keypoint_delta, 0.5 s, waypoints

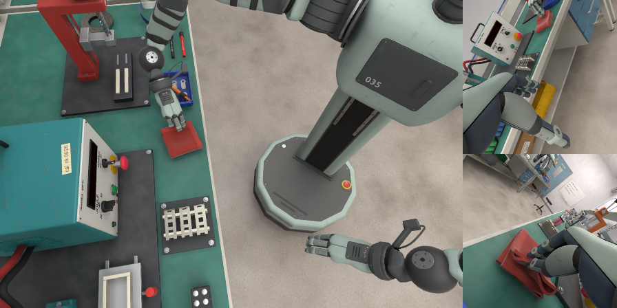R -133 720 417, 12 95 -28, 37 -31 -88, 0, tips 13 33 105, 21 42 106, 5 43 107, -8 36 47. L 248 640 58, -1 100 1, 94 1 -35, 81, tips 13 10 103, 18 -89 104, 3 -89 105, -11 -90 102. Camera 760, 3 91 41, 100 -3 0

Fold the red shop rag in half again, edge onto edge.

R497505508490507523508492481t500488499i500516500m499515499r500497508 L500500500500500501499500501
